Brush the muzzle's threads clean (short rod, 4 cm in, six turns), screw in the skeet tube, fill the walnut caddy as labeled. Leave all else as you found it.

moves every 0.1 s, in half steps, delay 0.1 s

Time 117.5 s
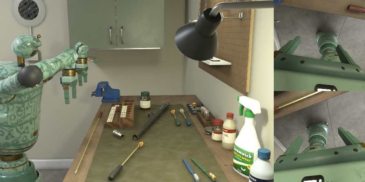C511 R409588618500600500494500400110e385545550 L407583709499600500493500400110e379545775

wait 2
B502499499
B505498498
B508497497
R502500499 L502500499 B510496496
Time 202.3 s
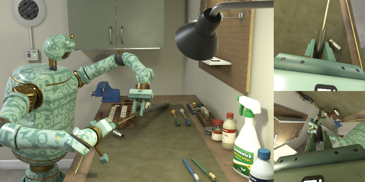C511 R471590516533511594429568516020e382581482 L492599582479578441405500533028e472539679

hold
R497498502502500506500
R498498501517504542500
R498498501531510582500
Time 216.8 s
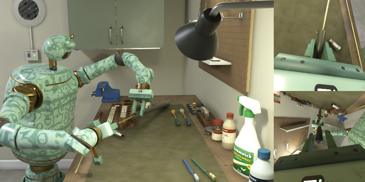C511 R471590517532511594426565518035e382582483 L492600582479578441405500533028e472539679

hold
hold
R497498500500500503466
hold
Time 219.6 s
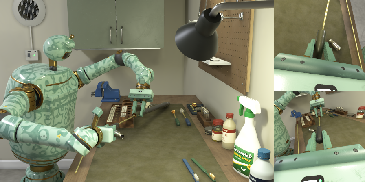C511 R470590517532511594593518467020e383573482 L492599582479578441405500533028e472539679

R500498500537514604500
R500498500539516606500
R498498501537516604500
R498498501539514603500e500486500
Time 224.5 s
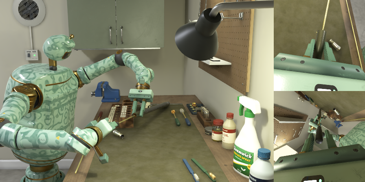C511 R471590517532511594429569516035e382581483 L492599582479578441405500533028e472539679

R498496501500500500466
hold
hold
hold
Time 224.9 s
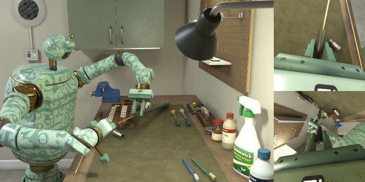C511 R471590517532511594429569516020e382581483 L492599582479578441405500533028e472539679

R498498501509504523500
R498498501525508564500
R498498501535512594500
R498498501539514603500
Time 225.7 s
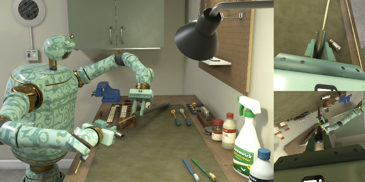C511 R471590517531511594414461533020e382579482 L492599582479578441405500533028e472539679

R500498500539516603500
R500498500537516604500
R497498500537514604500e494486499
R497498500536514603500
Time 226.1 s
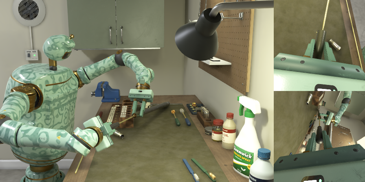C511 R471590517531511594473406520020e382577482 L492600582479578441405500533028e472539679

R500498500537514604500
R500500500537514604500
R498500501537514604500
R498498501537514604500
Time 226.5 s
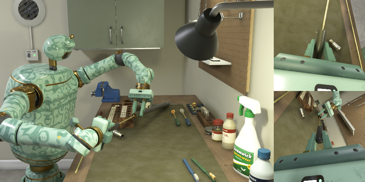C511 R471590517532511594549413493020e382576482 L492600582479578441405500533028e472539679

R498498501537514604500e497486500
R498498501537514604500
R497498500537514604500
R497498500539514603500
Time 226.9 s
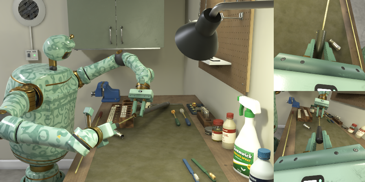C511 R471589517532511594593477471020e382574482 L492599582479578441405500533028e472539679

R500500500537514604500
R500498500539514606500e500486500
R498500501537514604500
R498498501537514604500
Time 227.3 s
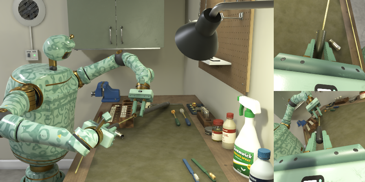C511 R471590517531511594570565469020e383572482 L492600582479578441405500533028e472539679

R498498501539514603500
R500498500536514603500
R500498500536514603500
R498500501537516604500e497486500
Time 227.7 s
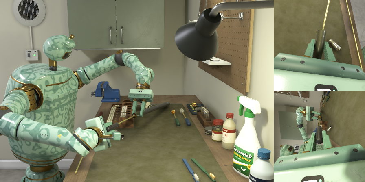C511 R471590517531511594500599489020e384570482 L492600582479578441405500533028e472539679

R497498500529512583500
R497498500514506539500
hold
hold
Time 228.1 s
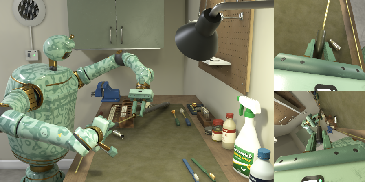C511 R471590517532511594462593502020e384569482 L492600582479578441405500533028e472539679

hold
R498498501500502500515
hold
hold
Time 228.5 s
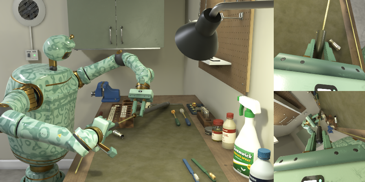C511 R471590517532511594462593502035e383569482 L492599582479578441405500533028e472539679

hold
R498498501496500495500
R498498501492498483500
R497498500485494459500
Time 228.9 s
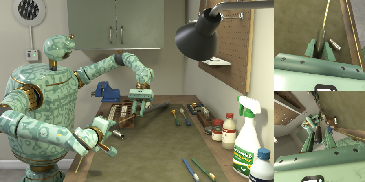C511 R471590517532511594468595500035e383569482 L492599582479578441405500533028e472539679

R497498500474492427500
R498498501465490406500
R498498501462488399500
R497498500462488399500
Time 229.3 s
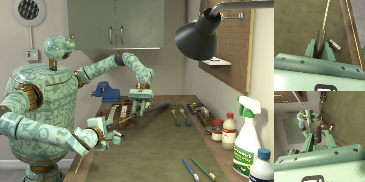C511 R471590517532511594530593479035e383571482 L492599582479578441405500533028e472539679

R497498500461488397500
R497498502461488400500e500500500
R497498502462488399500
R498496501462488399500
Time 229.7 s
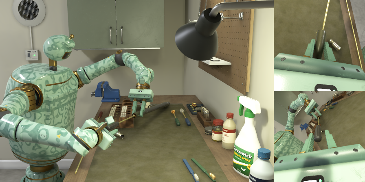C511 R471590517532511594587537466035e382572482 L492599582479578440405500533028e472539679

R497500500462488399500
R497498500461488397500
R497498500461488397500
R498498501462488399500
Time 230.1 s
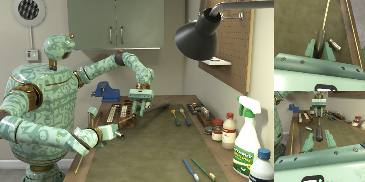C511 R471590517532511594587457475035e382575482 L492599582479578441405500533028e472539679

R498498501462488399500
R498498501462488399500e500502500
R497498500461488400500
R498498501462488399500
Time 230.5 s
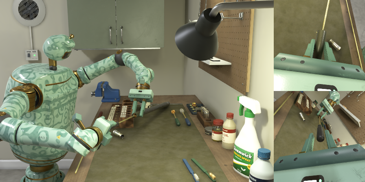C511 R471589517532511594533406500035e382576482 L492599582479578441405500533028e472539679

R497500502461488397500
R498498501461488397500
R497498500461488397500
R497498500462486399500e498504501
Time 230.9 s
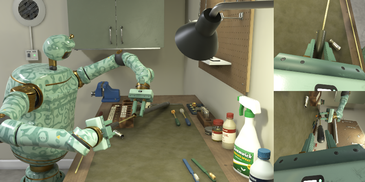C511 R471590517532511594449419528035e382578482 L492599582479578441405500533028e472539679

R498498501462486399500
R498498501462488399500
R497498502462488399500
R496498501462488399500
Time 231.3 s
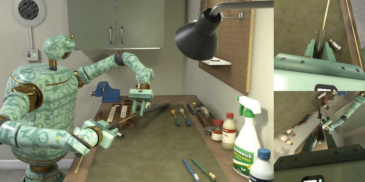C511 R471590517533511594409476534035e382580482 L492599582479578441405500533028e472539679

R498498501462486399500e503504500
R498498501461486397500
R498496501461486397500
R497498500472490421500
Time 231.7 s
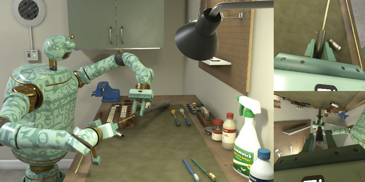C511 R471590517532512594419554521035e382581482 L492600582479578441405500533028e472539679

R498498501487496462500
hold
R498498501499500498500
R496498501500500500466
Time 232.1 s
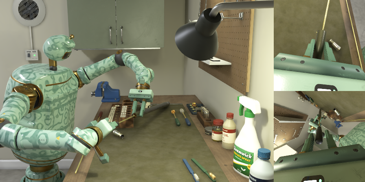C511 R471590517533511594429569516035e382582482 L492599582479578441405500533028e472539679

hold
R498498501
hold
R498498501509502523500
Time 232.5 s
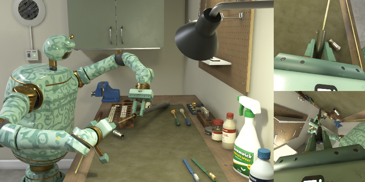C511 R471590517533511594429568516020e382582482 L492599582479578441405500533028e472539679

R498498501525508564500
R498498501534512592500
R497498500538514601500e499486498
R497498500539514603500
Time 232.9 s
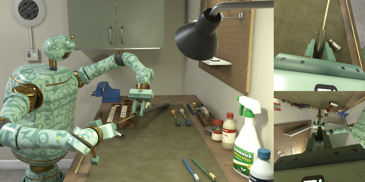C511 R471590517532512594405512530020e382580482 L492599582479578441405500533028e472539679

R498496501540514605500
R498498501539516603500
R500498500538516601500
R500498500539516603500
